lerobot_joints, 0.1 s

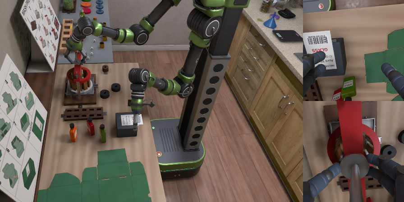R joints -22 40 77 -14 -80 -161, 699 0 223, -2 0 -100, -100 0 2, 38, tips 0 -27 145, 12 28 146, -12 28 147. L joints 25 2 127 -32 -101 -139, 406 435 176, 0 0 -100, 18 98 0, 90, tips 0 54 146, 12 -53 147, -12 -52 146. Torso joints 687. Base. Camera 555 1306 1170, -17 -70 -69, -98 16 9
{"right_j1.pos": -21.9, "right_j2.pos": 39.9, "right_j3.pos": 77.3, "right_j4.pos": -13.9, "right_j5.pos": -80.3, "right_j6.pos": -160.6, "right_grip.pos": 30, "right_thumb_x.pos": 0.0, "right_thumb_y.pos": -27.1, "right_thumb_z.pos": 144.9, "right_index_x.pos": 11.5, "right_index_y.pos": 27.5, "right_index_z.pos": 146.4, "right_middle_x.pos": -11.5, "right_middle_y.pos": 27.6, "right_middle_z.pos": 146.6, "left_j1.pos": 24.8, "left_j2.pos": 2.0, "left_j3.pos": 126.8, "left_j4.pos": -32.3, "left_j5.pos": -100.9, "left_j6.pos": -139.3, "left_grip.pos": 71, "left_thumb_x.pos": 0.0, "left_thumb_y.pos": 54.2, "left_thumb_z.pos": 145.6, "left_index_x.pos": 11.5, "left_index_y.pos": -52.6, "left_index_z.pos": 146.9, "left_middle_x.pos": -11.5, "left_middle_y.pos": -52.5, "left_middle_z.pos": 146.5, "t1.pos": 687.3, "forward.pos": 0.0, "left.pos": 0.0, "turn_left.pos": 0.0}

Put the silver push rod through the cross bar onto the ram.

{"right_j1.pos": -21.9, "right_j2.pos": 39.8, "right_j3.pos": 77.4, "right_j4.pos": -13.9, "right_j5.pos": -80.4, "right_j6.pos": -160.6, "right_grip.pos": 33, "right_thumb_x.pos": 0.0, "right_thumb_y.pos": -29.9, "right_thumb_z.pos": 145.1, "right_index_x.pos": 11.5, "right_index_y.pos": 29.6, "right_index_z.pos": 146.5, "right_middle_x.pos": -11.5, "right_middle_y.pos": 29.7, "right_middle_z.pos": 146.6, "left_j1.pos": 24.8, "left_j2.pos": 2.1, "left_j3.pos": 126.8, "left_j4.pos": -32.3, "left_j5.pos": -100.9, "left_j6.pos": -139.3, "left_grip.pos": 72, "left_thumb_x.pos": 0.0, "left_thumb_y.pos": 54.5, "left_thumb_z.pos": 145.5, "left_index_x.pos": 11.5, "left_index_y.pos": -52.4, "left_index_z.pos": 146.7, "left_middle_x.pos": -11.5, "left_middle_y.pos": -53.5, "left_middle_z.pos": 146.2, "t1.pos": 687.3, "forward.pos": 0.0, "left.pos": -0.1, "turn_left.pos": 0.0}
